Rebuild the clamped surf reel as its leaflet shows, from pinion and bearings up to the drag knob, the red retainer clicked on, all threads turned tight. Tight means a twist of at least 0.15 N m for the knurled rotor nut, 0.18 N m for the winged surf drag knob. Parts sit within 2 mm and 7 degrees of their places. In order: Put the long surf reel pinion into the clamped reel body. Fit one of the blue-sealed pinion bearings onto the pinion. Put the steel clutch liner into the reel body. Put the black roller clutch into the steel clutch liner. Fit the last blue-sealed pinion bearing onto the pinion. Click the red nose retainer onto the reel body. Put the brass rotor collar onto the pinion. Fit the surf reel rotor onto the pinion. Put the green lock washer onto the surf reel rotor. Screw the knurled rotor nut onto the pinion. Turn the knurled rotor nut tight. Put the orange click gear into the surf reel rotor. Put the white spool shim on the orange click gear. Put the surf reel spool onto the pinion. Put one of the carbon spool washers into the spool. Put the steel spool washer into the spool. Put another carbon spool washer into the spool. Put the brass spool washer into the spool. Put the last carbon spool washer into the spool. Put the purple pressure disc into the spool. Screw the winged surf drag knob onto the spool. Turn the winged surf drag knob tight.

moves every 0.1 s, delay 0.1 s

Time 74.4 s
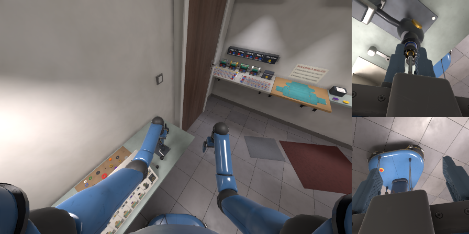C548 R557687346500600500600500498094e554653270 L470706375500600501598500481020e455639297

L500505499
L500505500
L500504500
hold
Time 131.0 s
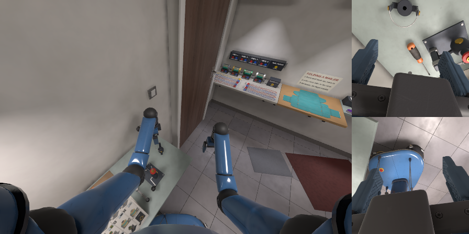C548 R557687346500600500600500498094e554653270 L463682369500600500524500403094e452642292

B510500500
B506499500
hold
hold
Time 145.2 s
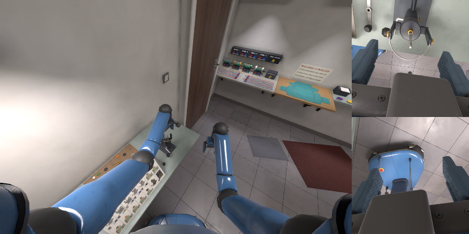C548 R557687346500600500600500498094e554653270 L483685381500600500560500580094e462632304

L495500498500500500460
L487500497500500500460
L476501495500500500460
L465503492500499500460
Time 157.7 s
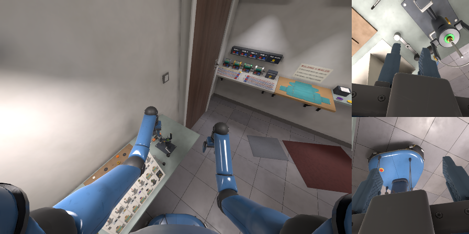C548 R557687346500600500600500498094e554653270 L459689379500600500599500510030e451638299

L441526493500462500500
L443527490500461501500
L444527486500461501500
L445527481500462500500
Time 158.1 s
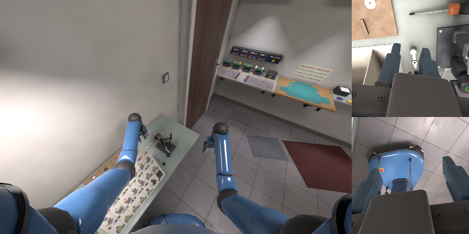C548 R557687346500600500600500498094e554653270 L432701375500600500576500565030e440640296

L446527476500462500500
L448527472500462501500
L451527468500462501500
L454526467501464501500
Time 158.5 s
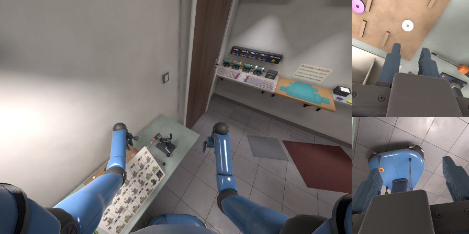C548 R557687346500600500600500498094e554653270 L408713365500600499527501596030e431643290

L458528467501468501500
L466528473500479500500
L474525480500489500500
L485519489
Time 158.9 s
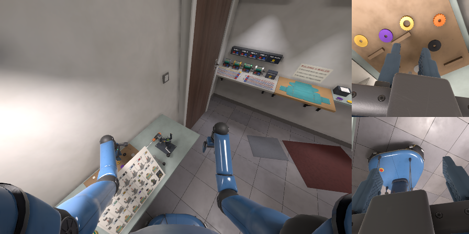C548 R557687346500600500600500498094e554653270 L389726352500600500481500598030e424646283

L494513496
L499506499
hold
hold
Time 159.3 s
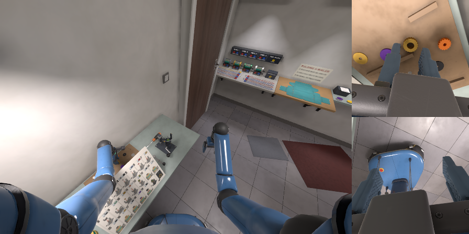C548 R557687346500600500600500498094e554653270 L385732348500600500477500597030e422645283

L500500500
hold
hold
L500503500
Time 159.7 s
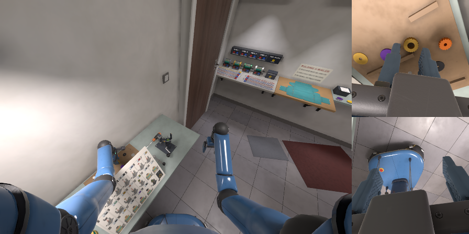C548 R557687346500600500600500498094e554653270 L385732348500600500477500597030e422645283

L500508500
L500513500
L500515500
L500512500
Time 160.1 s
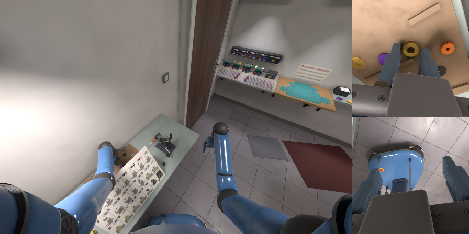C548 R557687346500600500600500498094e554653270 L385737348500600500477500597030e421644285

L500507500
L499503501
L500501500
hold
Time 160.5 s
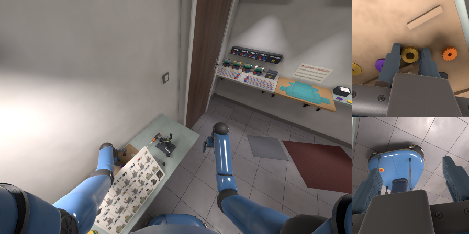C548 R557687346500600500600500498094e554653270 L385740349500600500477500597030e419642288

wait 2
L500500500500500500484
hold
L500499500
hold
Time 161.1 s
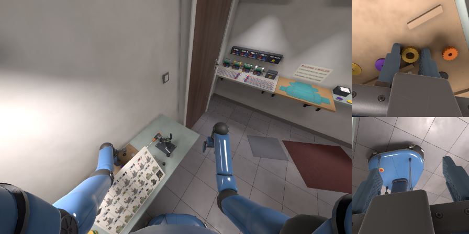C548 R557687346500600500600500498094e554653270 L385740349500600500477500597025e419642288

hold
hold
L500494500
L500487500
L504478503
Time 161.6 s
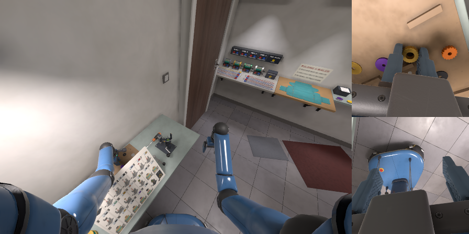C548 R557687346500600500600500498094e554653270 L385739349500600500477500597024e420642287

L510469508
L522464516
L533464524499502500500
L541467530499503500500
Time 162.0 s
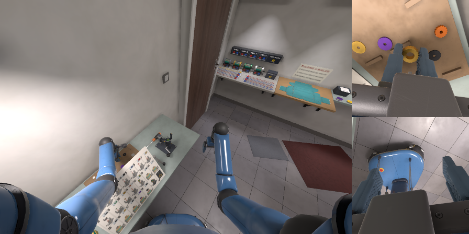C548 R557687346500600500600500498094e554653270 L390726353500600501477499597024e425646283

L544470533500502500500
L546472532500502499500
L548471529500503499500
L550471524500503500500
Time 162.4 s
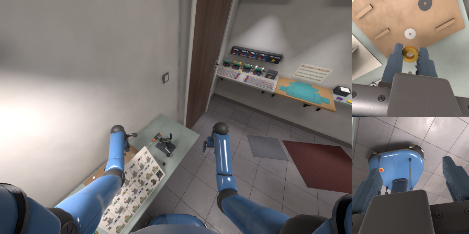C548 R557687346500600500600500498094e554653270 L409712366500600500481500598024e431643290

L552471520500503500500
L553471515500503499500
L554471512500503499500
L555472508500503500500
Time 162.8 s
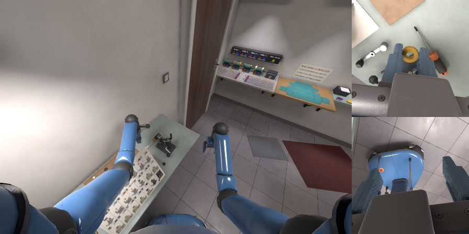C548 R557687346500600500600500498094e554653270 L433699376500600500486500599024e440640296

L556473506500503500500
L557475505500503499500
L558479505500502499500
L556487505500501500500
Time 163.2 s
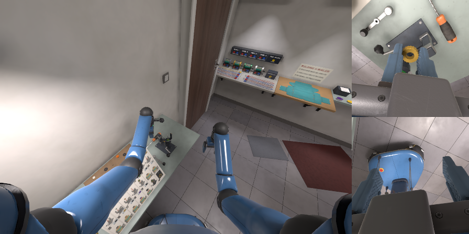C548 R557687346500600500600500498094e554653270 L458687379500600500490500600024e450638300

L551496505500501500500
L540503504
L527510503
L513521501
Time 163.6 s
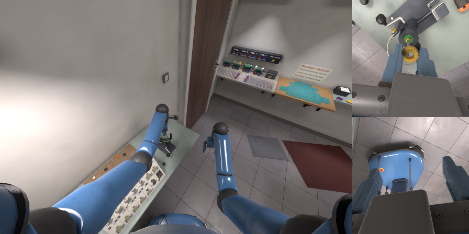C548 R557687346500600500600500498094e554653270 L480685381499600500492500600024e460632304

L503529500
L499532499
L499531500
L500523500
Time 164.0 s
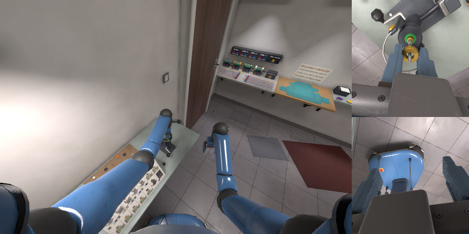C548 R557687346500600500600500498094e554653270 L483697381500600500492500600024e462631304

L500513500
L500505500
hold
hold
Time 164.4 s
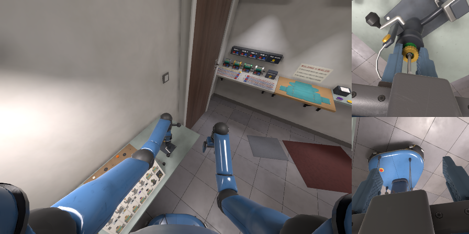C548 R557687346500600500600500498094e554653270 L483704381500600500492500600024e462630305

L500499499
hold
hold
L501501500
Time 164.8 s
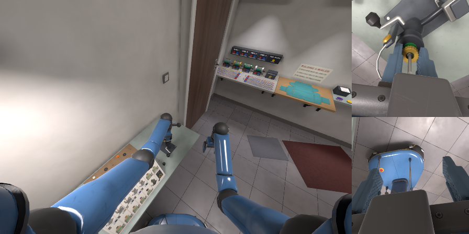C548 R557687346500600500600500498094e554653270 L483704381500600500492500600024e462630305

L501502499
L500502499
L499503500
L500503500
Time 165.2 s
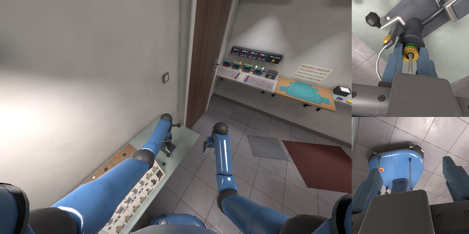C548 R557687346500600500600500498094e554653270 L483705381500600500492500600024e462630305

L500502500
L500501500
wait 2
L500500500500514500500
L500500500500529500500
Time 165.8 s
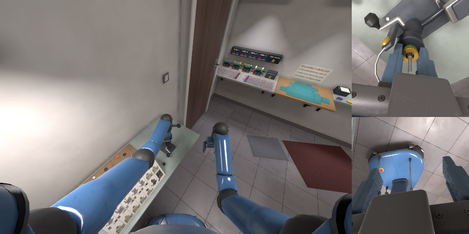C548 R557687346500600500600500498094e554653270 L483706381500600500492500600024e463630306

L500500500500541500500
L500500499500550500500
L500500499500553500500
L500500499500554500500
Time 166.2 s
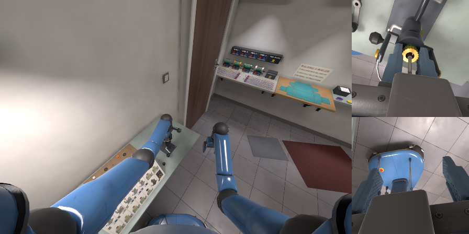C548 R557687346500600500600500498094e554653270 L483706381500600500550500587024e462630305

L500500499500555500500
L500500499500554500500
L500500499500554500500
L500500499500555500500
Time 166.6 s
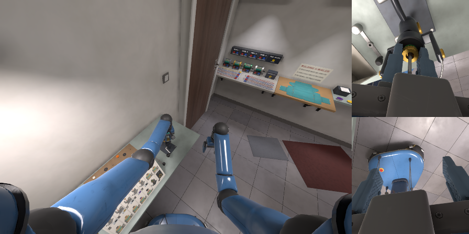C548 R557687346500600500600500498094e554653270 L483706381500600500598500522024e462630305

L500500499500555500500
L500500500500554500500
L500500500500554500500
L500500500500555500500
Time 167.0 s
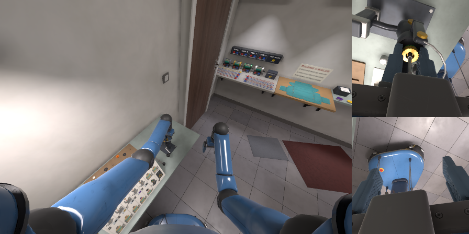C548 R557687346500600500600500498094e554653270 L483706381500600500582500442024e462630306

L500500500500555500500
L500500500500554500500
L500500500500554500500
L500500500500555500500
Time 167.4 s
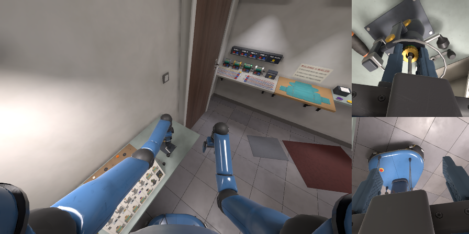C548 R557687346500600500600500498094e554653270 L483706381500600500512500401024e462630306

L500500500500554500500
L500500500500554500500
L500500500500555500500
L500500500500554500500
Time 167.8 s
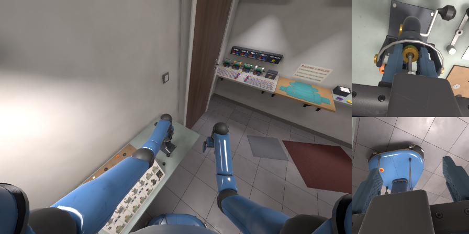C548 R557687346500600500600500498094e554653270 L483706381500600500434500425024e462629306

L500500500500554500500
L500500500500551500500
L500500500500532500500
hold
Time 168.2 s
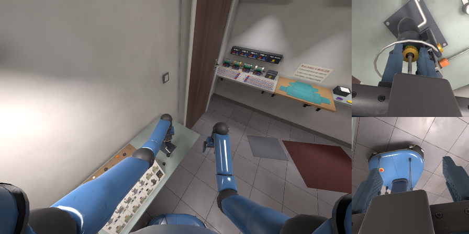C548 R557687346500600500600500498094e554653270 L483706381500600500400500497024e463629306

hold
hold
L500500500500500500510
L500500500500500500504
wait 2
L500499500
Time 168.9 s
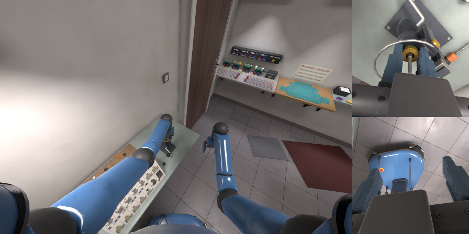C548 R557687346500600500600500498094e554653270 L483706381500600500400500506024e463629306

L500496500
L500493499500498500500
L500491499501494500500
L500492500500482500500
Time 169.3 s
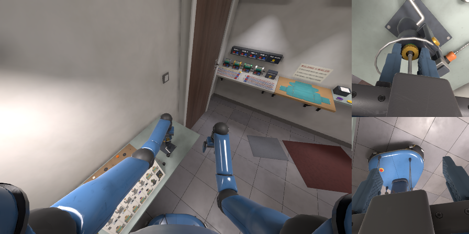C548 R557687346500600500600500498094e554653270 L483704381500600500400500505028e462630306

L500495500500463500500
L500497500500450500500
L500499500500447500500
L500499500500446500500
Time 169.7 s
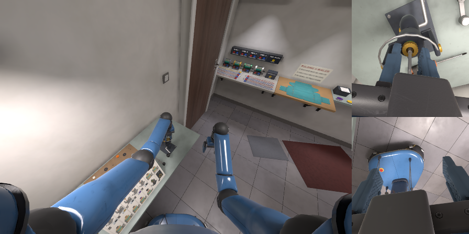C548 R557687346500600500600500498094e554653270 L483702381500600500410500456028e462631305

L500500499500446500500
L500500499500446500500
L500500500500446500500
L500499500500446500500
